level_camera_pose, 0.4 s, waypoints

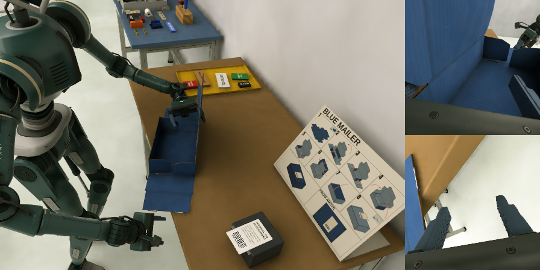R -97 951 603, 50 71 49, -4 58 -81, 65. L -16 830 1028, 29 9 -95, -95 12 -28, 110. Base. Camera 1763, 3 66 75, 100 -4 0
R476738401550571549496558419065 L496707507529509405405512472110 B500500500

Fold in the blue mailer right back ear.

R476740402550572548497557418065 L495711507530508405406518472110
